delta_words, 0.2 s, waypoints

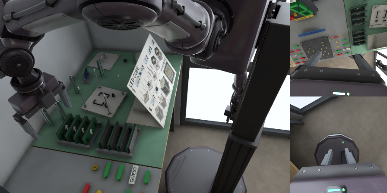R 437 1132 825, 0 100 0, 86 0 -51, 40. L -295 465 383, 0 100 0, 51 0 86, 110. Base. Camera 1724, -6 72 69, 100 8 0

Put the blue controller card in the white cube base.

R right 0 L right 0 tipaway 0 B521487437
